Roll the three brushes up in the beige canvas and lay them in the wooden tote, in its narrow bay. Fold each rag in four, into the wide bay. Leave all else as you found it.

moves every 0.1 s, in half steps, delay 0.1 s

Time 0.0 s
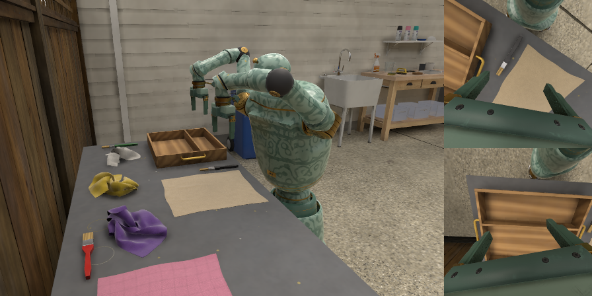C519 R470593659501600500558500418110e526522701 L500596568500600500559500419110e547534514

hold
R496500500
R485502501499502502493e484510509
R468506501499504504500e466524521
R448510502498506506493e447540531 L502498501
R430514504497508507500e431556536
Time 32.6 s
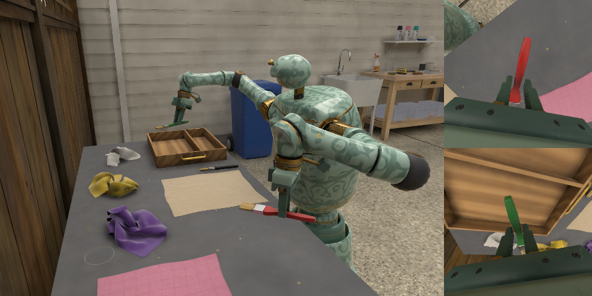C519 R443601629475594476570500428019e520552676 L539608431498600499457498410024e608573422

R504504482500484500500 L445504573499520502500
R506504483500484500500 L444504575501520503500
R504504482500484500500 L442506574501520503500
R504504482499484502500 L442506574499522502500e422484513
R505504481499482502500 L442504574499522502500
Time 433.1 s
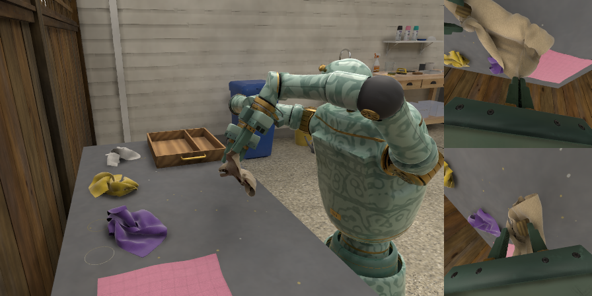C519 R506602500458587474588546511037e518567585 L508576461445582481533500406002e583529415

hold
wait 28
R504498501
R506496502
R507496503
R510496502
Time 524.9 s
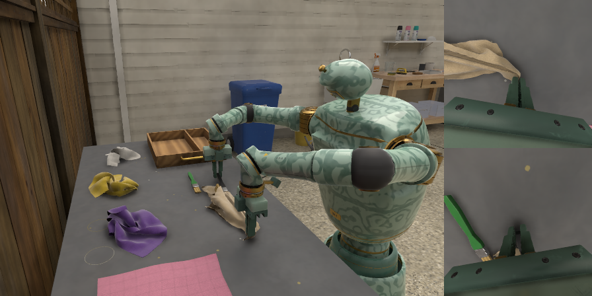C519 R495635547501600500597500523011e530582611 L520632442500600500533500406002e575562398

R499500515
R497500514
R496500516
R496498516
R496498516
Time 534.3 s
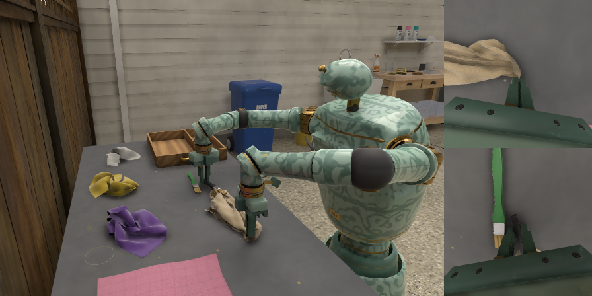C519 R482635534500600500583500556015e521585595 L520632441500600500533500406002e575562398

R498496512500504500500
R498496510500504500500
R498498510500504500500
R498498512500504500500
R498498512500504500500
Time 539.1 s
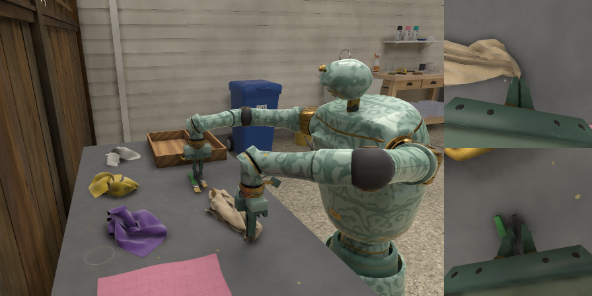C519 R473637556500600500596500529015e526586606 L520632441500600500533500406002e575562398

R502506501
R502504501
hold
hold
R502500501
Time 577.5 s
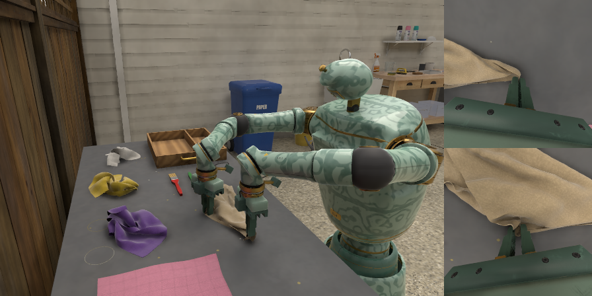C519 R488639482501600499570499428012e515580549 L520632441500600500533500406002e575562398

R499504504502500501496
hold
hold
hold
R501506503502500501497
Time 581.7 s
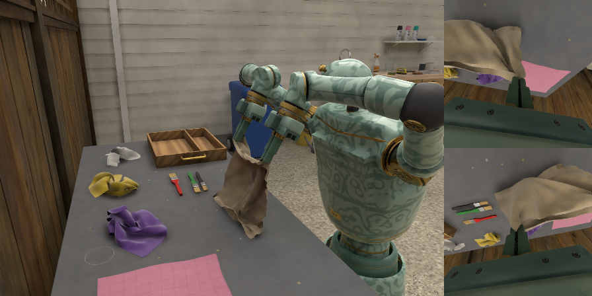C519 R512577496456588484533500406003e529535576 L529576447455588484533500406002e598530398

R532444516496500516500 L530442516494500515500e511492500
R532442516494500515500e527474519 L532442516496500518500e511492500
R533442515494500515500e518484513 L531444514494500517500e512490502
R531444514496500516500e516486508 L531444514494500515500e509490505
R531446514496500516500e514488508 L530444516494500515500e505490508
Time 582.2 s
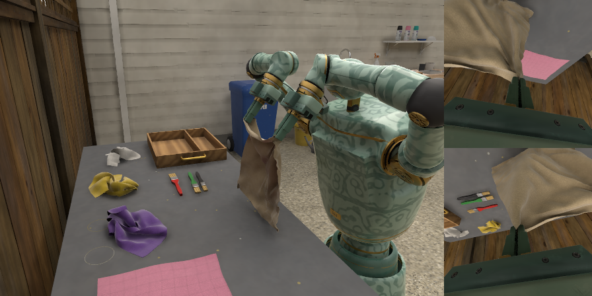C519 R521561500442579480533500406003e537527581 L538560451442578479533500406002e602528399

R527448512494500515500e517486506 L529448515495500513500e509486510
R524456511496502511500e513488505 L524458511496500511500e510486508
R518468509498502510500e508492501 L517468506496500509500e506492507
R511480504500500506500e503498499 L511480504e500496504
R506490502 L505490504499500502500e499498504
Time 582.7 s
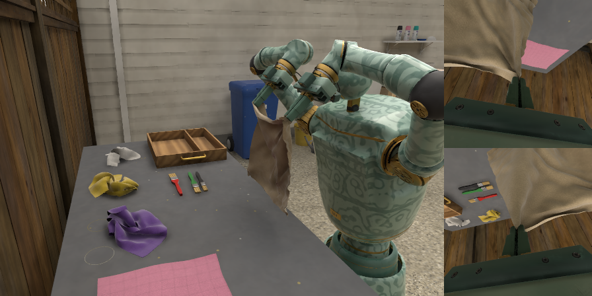C519 R527550503434572477533500406003e539525582 L544549454434572477533500406002e603525400

Le499498502
hold
hold
hold
hold
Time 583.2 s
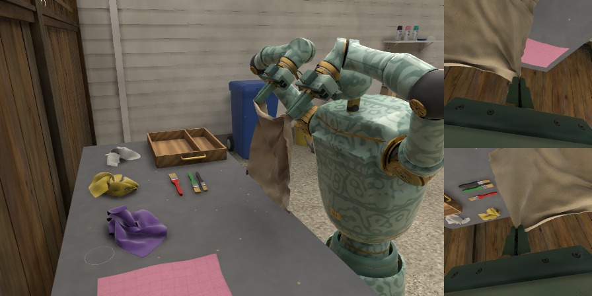C519 R527549503433571477533501406003e539525582 L544548455434571477533500406002e603525401

hold
hold
hold
hold
hold
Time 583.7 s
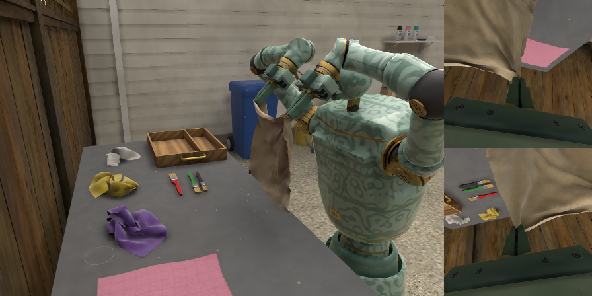C519 R527549503434571477533501406003e539525582 L544548455434571477533500406002e603525401

hold
hold
hold
hold
hold
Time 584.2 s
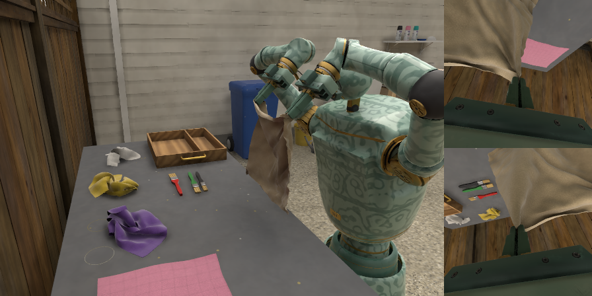C519 R527549503434571477533501406003e539525582 L544548455434571477533500406002e603525401

hold
hold
hold
hold
R503502503 L506502502
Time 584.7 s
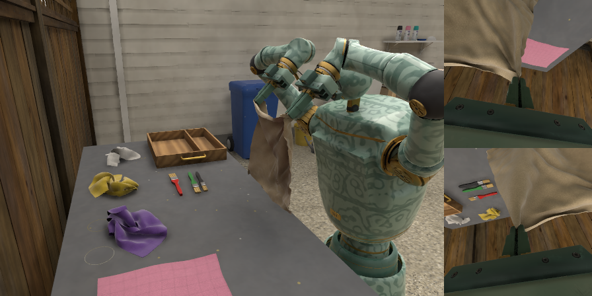C519 R527549503434571477533501406003e539525582 L544548455434571477533500406002e603525401

R508506507 L509506504
R515510512 L516512508
R521516517 L521516512
R526520523 L529522515
R527522525 L530526516
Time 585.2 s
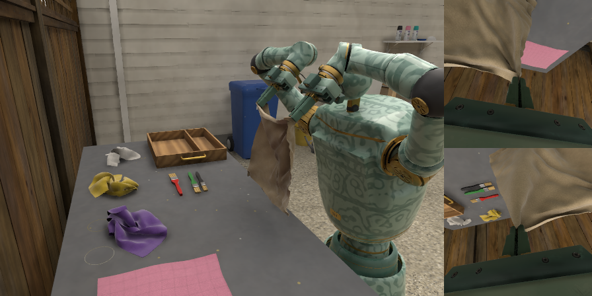C519 R531552506433571477533501406003e540525584 L548551456433571477533500406002e604524401

R522526521 L525528514
R513530516499502497500 L515530510
R499536508500502496500 L500536504501500496500
R485538501502500494500e473526498 L485540499503500493500e471522493
R469542492503500493500 L471544493504500491500e462532488
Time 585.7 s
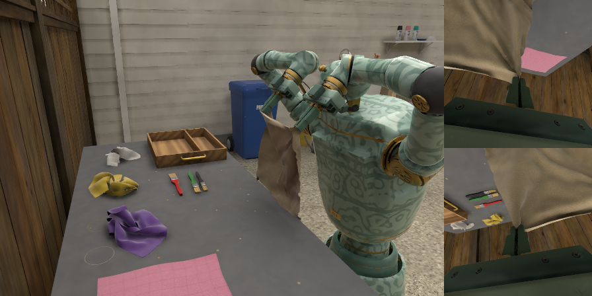C519 R533561510435572477533500405003e539528588 L551561459435573477533500406002e602525401

R460546487504500491500 L462544488503500493500e461536485
R458546486504500491500 L460544487503500493500
R460546487503500493500 L460544487503500493500
R460546487501500492500 L458546486503500493500
R460546487501500492500 L458546486503500493500
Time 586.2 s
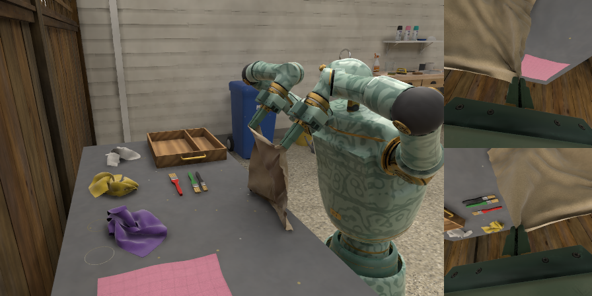C519 R523572507440578480533500405003e531535586 L541572456440577479533500406002e594532399

R460544487503500493500 L460544487505500491500
R458544486503500493500 L460544487504500491500
R458544486504500491500 L459544484503500493500
R458544486502500490500 L458542486503500493500e474548490
R458544486502500490500 L458542486504500491500e472550494
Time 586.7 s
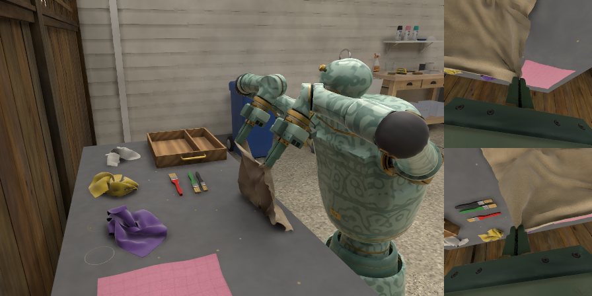C519 R511585502448584482533500406003e523548582 L529585451448583482533500406002e585546395

R458544486504500491500 L458542486504500491500
R458544486504500491500 L458542486504500491500
R458542486503500493500 L458540486504500491500
R458542486504500491500 L457542488504500491500
R456542487504500491500e484544481 L457544488504500491500
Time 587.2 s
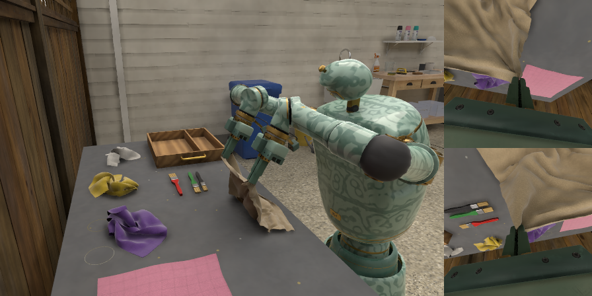C519 R501596499455588485533500406003e519556579 L518595448455588484534500406002e580555395

R456542486502500490500 L458544486504500491500
R458542486502500490500 L458542486504500491500
R460542487503500493500 L458540486504500491500
R458542486503500493500 L458542486503500493500
R458542486503500493500 L458542486503500493500
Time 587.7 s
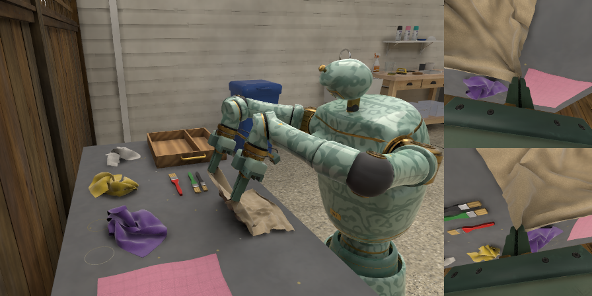C519 R489607495464592488533500406003e515566574 L507607444464592487534500406002e575565397

R458542486501500492500 L458542486503502493500
R460544487501500492500 L458542486503500493500
R458544486503500493500 L457542488503500493500
R458544486503502493500 L457542488503500493500
R458542486502502494500 L458542486503500493500
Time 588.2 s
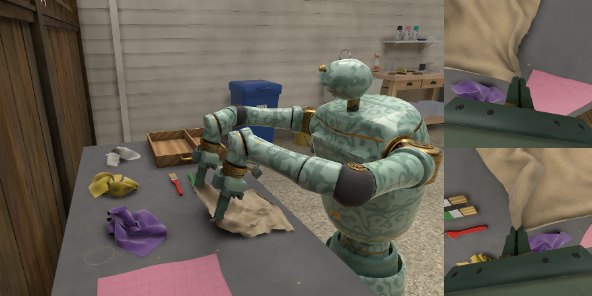C519 R478619491472596490533500406003e514575566 L496619440472595490533500406002e570573402

R460540487502500494500 L460540487502500494500
R460540487502500494500 L460540487502500494500
R462540488502500494500 L459540489501500496500
R464536488501500496500 L461536490501500496500
R470530489 L469530491
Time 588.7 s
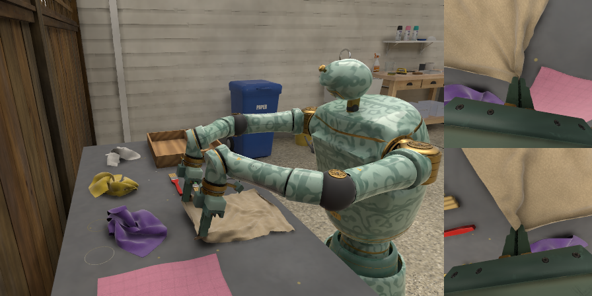C519 R467631487479597493533500405003e514582556 L485631436478597492533500406002e564581411

R476522491 L475522493
R483514494 L482514496
R491508496 L490506498
L496502499
R498498499
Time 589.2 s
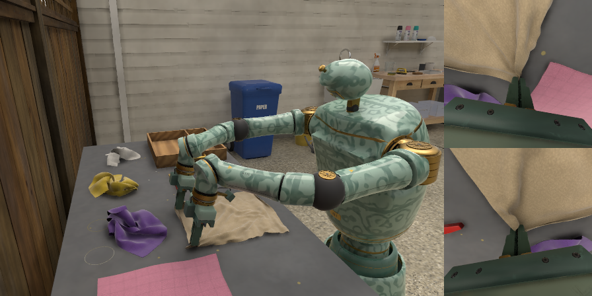C519 R462636486479597493533500406003e515585549 L480636434479597492533500406002e561584417

hold
hold
hold
R502502501 L502500501
R504504501 L502504501
R504506500 L502508501
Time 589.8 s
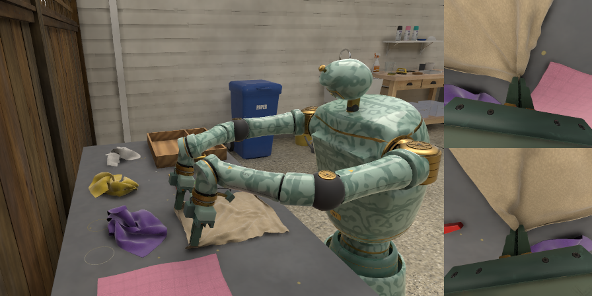C519 R462636485479597493533500405003e515585549 L480636434478597492533500406002e561584417

R503506499 L502506501
hold
L502500501
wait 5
R502500501 L500500500
hold
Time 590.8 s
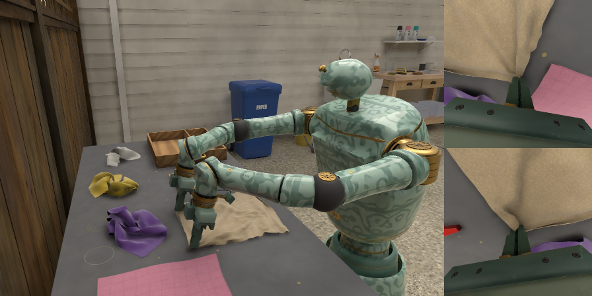C519 R462637485479597493533500405003e515586549 L480637434478597492533500406002e561585417

hold
R500500500
R499500502500498500510 L503500499500500500510
R500498504500498500505 L501500496500500500506
R499496508500500500508 L503500493500500500503
R499496508 L505496493
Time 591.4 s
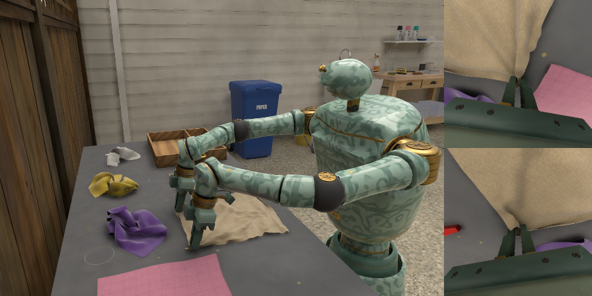C519 R462638486479597492534500406007e515586550 L480638434479597492533500406007e561585417

R499498508500500500506 L505496491500500500513
R499500508 L503498493
R498502510 L503498493500500500519
R496502511 L505498493
R495500513 L505498493500500500503
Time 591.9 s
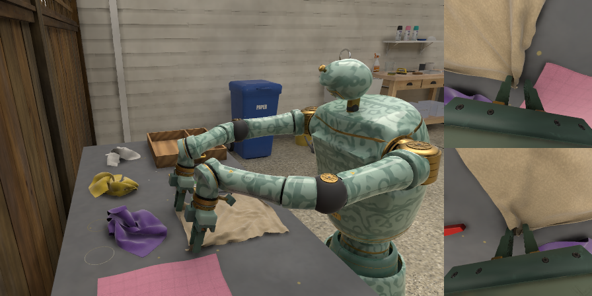C519 R461638488479597493533500406020e515586551 L481638432479597492533500406025e562585415

R496500516 L502500494
R496500518 L501500496
R495500519 L501500496
R495500519
R495500519
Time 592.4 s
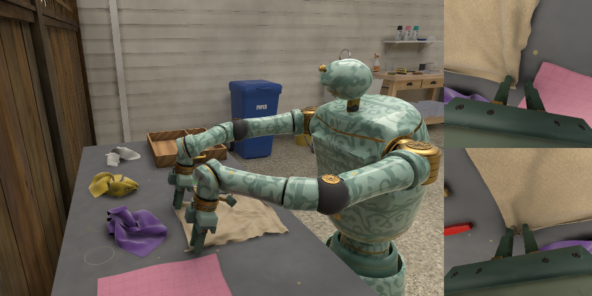C519 R460638492479597492533500406020e514587554 L481638431479597492533500406028e562586414

R495500519 L501500503
R495502519
R495500519 L500500500
R496500518 L500500500
R497502514
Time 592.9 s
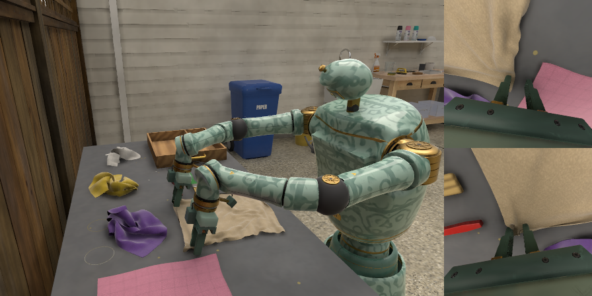C519 R458638496479597492533500406020e514587558 L481638431479597492533500406028e562586414

hold
hold
hold
R501496503 L502494501
R501490503 L502488501
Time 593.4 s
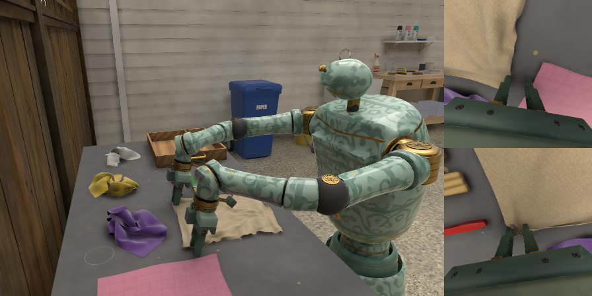C519 R458638498479597492534500406020e514587559 L481638431479597492533500406028e562586414

R502478501 L503476499
R504466501 L504468500
R504460506501496498500 L508462501503502499500
R505458510503490497505 L510460502501502496500
R504462517505482498500 L511464498503500493500
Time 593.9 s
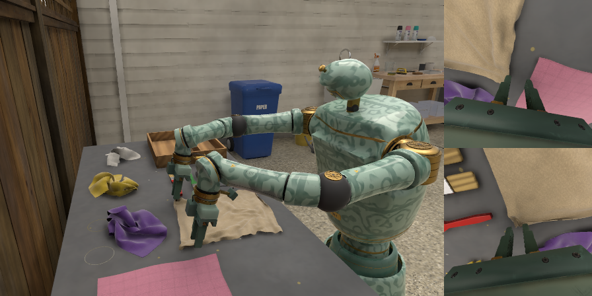C519 R458631499480598493535500406021e514584560 L482631431479598493533501405028e562583413

R505464521505474498504 L514470497504500491500
R505470526506470496500 L516472497504500489500
R504470529508468495504 L517474496502500488500
R504468529508466495500 L517474496503500486500
R504468529508466495504 L517474494505500487500
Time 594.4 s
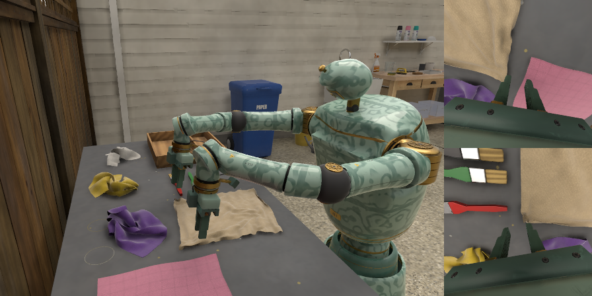C519 R459623505485599494558504418033e513580563 L486624430488599496532500405028e562578414

R504470529508466497500 L517476494504500489500
R503472531506466496504 L517476494502500488500
R501476530506466496500 L515478495502500490500
R499484530506466496500 L512482496503500493500
R497494531507466498500 L510488495502500494500
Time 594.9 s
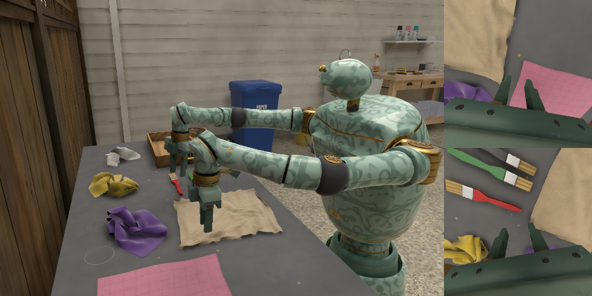C519 R459616513490599496580506441041e514577566 L489618428498600500532501405028e561574416

R496500533504466500504 L508492495
R494502534504464500500 L508494497
R492504533504464500500 L507496494
R492504533504466501500 L507496494
R494506534504466501504 L507496494
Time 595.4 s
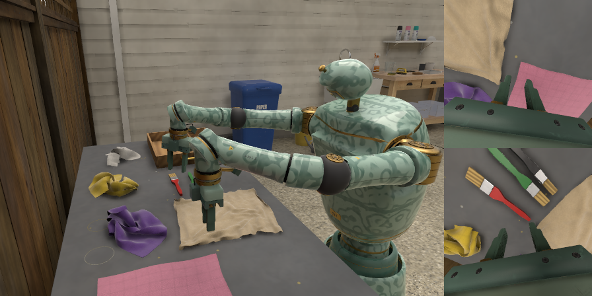C519 R457616522492600497595507469045e514579570 L491616427500600501533501405028e562573415

R494506534502464501500 L506494496
R492504531503464499500 L506494496
R492506533504466500500 L506496496
R492506531504466501504 L508496497
R494506534504466501500 L508496495
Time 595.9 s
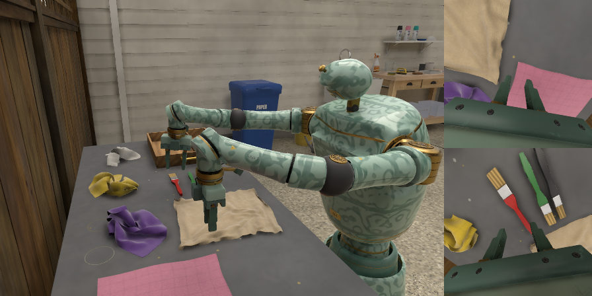C519 R454618531493600497600508505053e514582575 L493615426500600501532501405028e563573413

R494504534504466500500 L507496494
R493504529503468499500 L506496496
R493504523502474501500 L505496498
R497502518502482501500 L503496497
R499500513502488501503 L503498497
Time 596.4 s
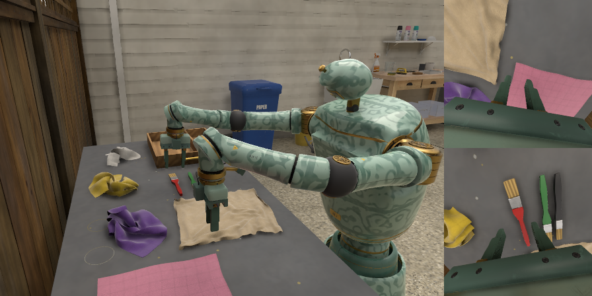C519 R452620538493600498595507529053e515583577 L494615425500600501532501405028e564573411

hold
hold
hold
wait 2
R509500499 L503504508500500500496
R521504495501500498505 L506512517500500500493
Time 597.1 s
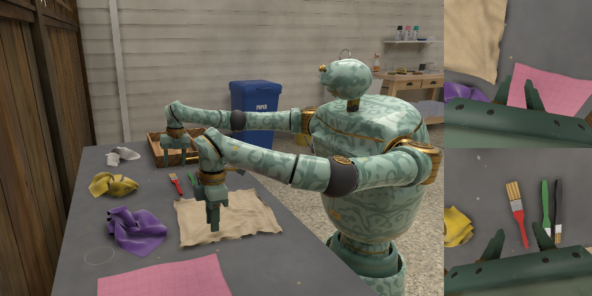C519 R452620538493600498594507532056e515584577 L494615424500600501532501405028e564573411

R537508493501500496500 L510522531500500500494
R552512487500502496508 L511532545500498500493
R565516486500504494500 L515542557500500500493
R570518484501502492503 L517548562500500500495
R563520485501502492500 L516546555500500500497
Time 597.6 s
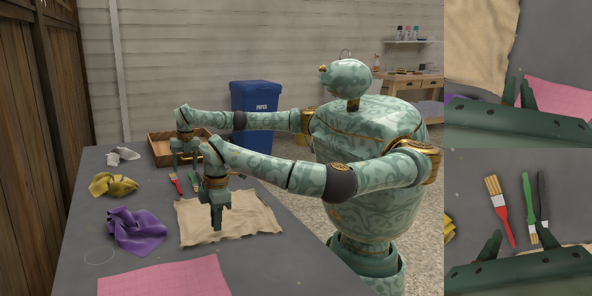C519 R466624536497600499595503531069e517586586 L497625437500600500533500406009e564578411

R552522487 L513544545
R537522493501502496500 L509538533
R523520496 L507534522
R513520499 L504528512
R507518498 L503526508
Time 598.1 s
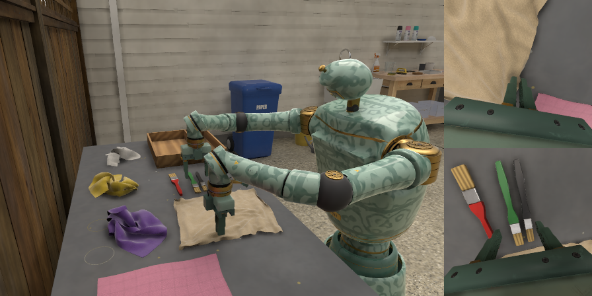C519 R474629534499600500596500530069e519588589 L498634445500600500533500406007e563582412

R504514500 L502520505
R503512499 L501514503
R502508501 L502508501500500500497
R502504501 L502506501
L502502501500500500508
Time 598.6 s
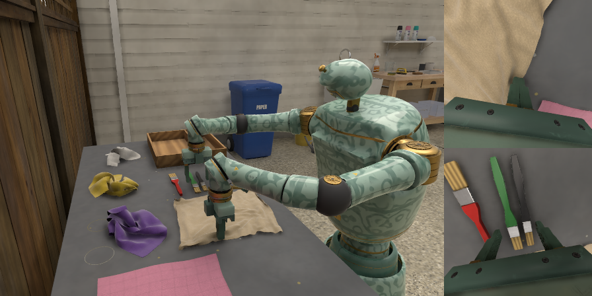C519 R475633534500600500596500530069e519590590 L499639445500600500533500406000e563585413

hold
hold
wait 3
R500502500 L501500498
R502504501
R502508501 L502500494
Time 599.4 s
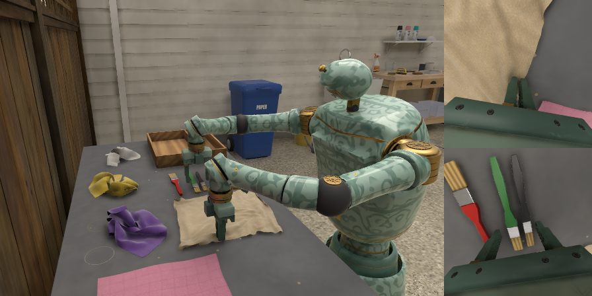C519 R475633534500600500596500530069e519591590 L499639445500600500533500406006e563586413

R502512501500500500497 L504500491
R502514501498500499497 L506500489
R502514501 L507500488499500502500
R502512501 L507496488
R502510501502500501495 L505492487
